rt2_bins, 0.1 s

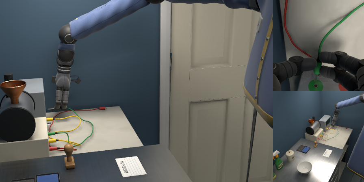R 890 -677 47, 17 5 -98, -28 96 0, 4, tips 0 -15 159, 15 10 158, -15 13 161. Base. Camera 486 1128 710, 2 -95 -31, -100 -2 -1

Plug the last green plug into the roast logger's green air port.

0 129 128 128 128 129 131 255 128 128 128 128 128 128 128 128 128 128 128 128
